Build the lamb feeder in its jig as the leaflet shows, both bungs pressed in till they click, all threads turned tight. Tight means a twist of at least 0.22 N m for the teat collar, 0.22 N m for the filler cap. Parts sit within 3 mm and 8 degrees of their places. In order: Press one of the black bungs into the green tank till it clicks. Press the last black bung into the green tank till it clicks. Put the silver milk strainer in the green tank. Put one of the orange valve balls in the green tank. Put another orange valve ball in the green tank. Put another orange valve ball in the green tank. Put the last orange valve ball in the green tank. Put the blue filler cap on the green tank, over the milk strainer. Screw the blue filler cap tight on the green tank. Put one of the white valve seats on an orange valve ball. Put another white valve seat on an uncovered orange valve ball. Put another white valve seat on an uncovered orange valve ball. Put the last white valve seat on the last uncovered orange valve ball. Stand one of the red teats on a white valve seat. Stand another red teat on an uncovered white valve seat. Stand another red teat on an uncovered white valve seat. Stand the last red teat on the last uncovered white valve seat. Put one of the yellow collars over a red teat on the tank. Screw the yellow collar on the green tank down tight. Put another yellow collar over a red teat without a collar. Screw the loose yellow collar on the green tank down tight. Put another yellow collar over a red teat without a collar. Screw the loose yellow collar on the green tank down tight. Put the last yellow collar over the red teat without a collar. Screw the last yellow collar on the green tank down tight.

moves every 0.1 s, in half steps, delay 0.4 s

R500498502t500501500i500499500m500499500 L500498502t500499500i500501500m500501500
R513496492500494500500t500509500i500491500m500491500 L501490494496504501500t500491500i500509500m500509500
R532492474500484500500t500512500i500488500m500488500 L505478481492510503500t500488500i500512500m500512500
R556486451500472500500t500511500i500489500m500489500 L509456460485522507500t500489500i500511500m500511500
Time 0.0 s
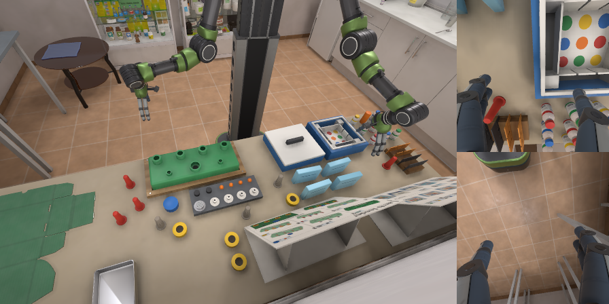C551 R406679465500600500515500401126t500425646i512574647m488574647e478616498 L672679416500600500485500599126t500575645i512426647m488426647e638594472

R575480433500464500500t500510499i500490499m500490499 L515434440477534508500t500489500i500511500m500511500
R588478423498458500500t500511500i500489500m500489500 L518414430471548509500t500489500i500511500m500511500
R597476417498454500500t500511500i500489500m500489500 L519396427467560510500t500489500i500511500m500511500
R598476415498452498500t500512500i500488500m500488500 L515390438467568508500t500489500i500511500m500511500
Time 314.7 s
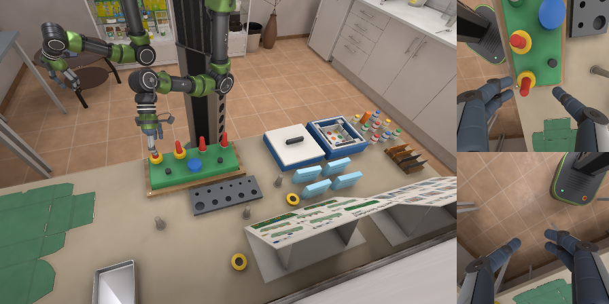C551 R324650465500600500599500485037t500472646i512527647m488526647e402631512 L444654382499600500513500401063t500541646i512461646m488461646e498631457

L632520443500458498500
L632528443500458498500
L628538446500460498500
L624542447498462498500
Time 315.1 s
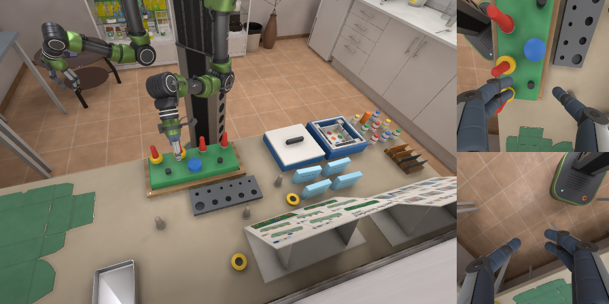C551 R324650465500600500599500485037t500472646i512527647m488526647e402631512 L466653373499600500536500407063t500541646i512460646m488461646e498631459

L613542453498468498500
L600538457498472498500
L581532467500478498500
L562526474500484498500
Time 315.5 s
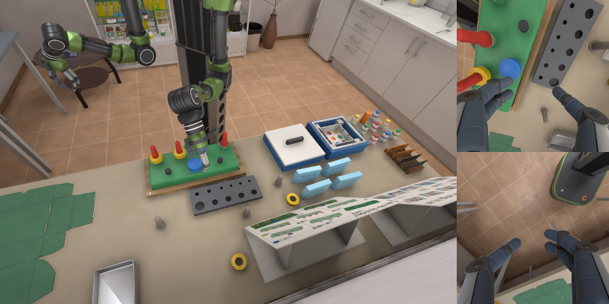C551 R324650465500600500599500485037t500472646i512527647m488526647e402631512 L487658364499600500557501418063t500541646i512460646m488461646e497631457

L540516485500490498500
hold
hold
hold
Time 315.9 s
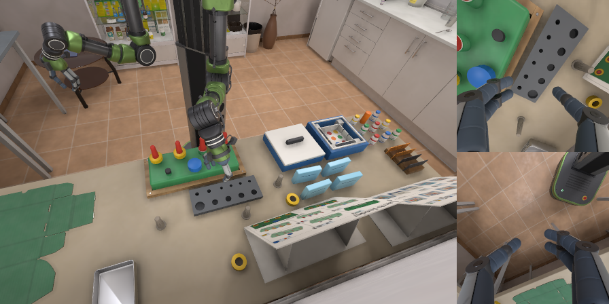C551 R325650465500600500599500485037t500472646i512527647m488526647e402631512 L501664358499600500567501426063t500541646i512460646m488461646e496631454

hold
hold
hold
hold
L498498502
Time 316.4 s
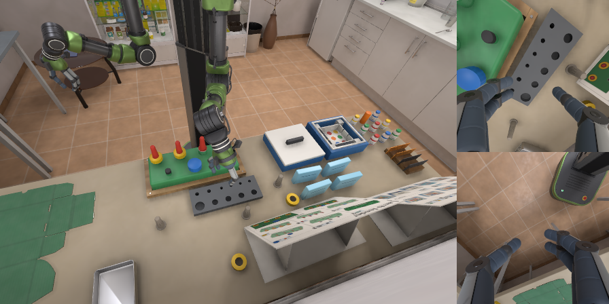C551 R324650465500600500599500485037t500472646i512527647m488526647e402631512 L504665357500600500569500428063t500541646i512460646m488461646e496631453

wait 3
B501500499
B507499489
B517496472
L498500498 B528493455
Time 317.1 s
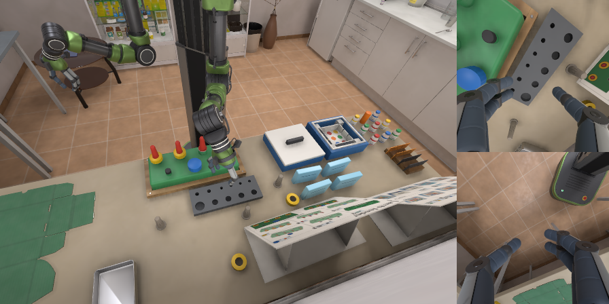C551 R324650465500600500599500485037t500472646i512527647m488526647e402631512 L503664357500600500569500428063t500541646i512460646m488461646e496631453

B535492444
B536492442
B531493449
B522495464
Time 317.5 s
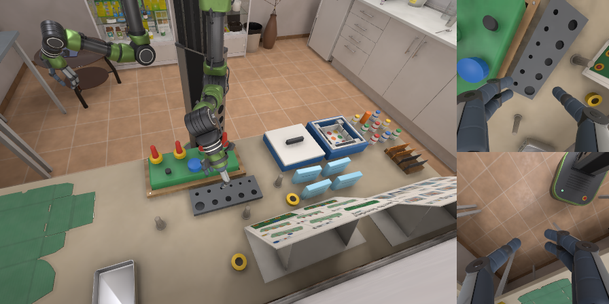C551 R319649471499600500598501478037t500472646i512527647m488526647e398631512 L490664350499600500564500423063t500541646i512460646m488461646e488631446

hold
hold
hold
hold
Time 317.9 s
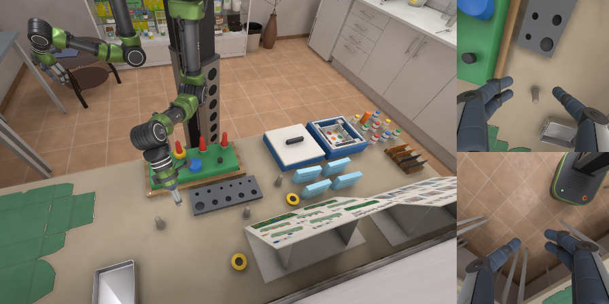C551 R304650480501600500593500464037t500472646i512527647m488526647e391631511 L455665336501600500552500414063t500541646i512460646m488461646e470631432

hold
hold
hold
hold
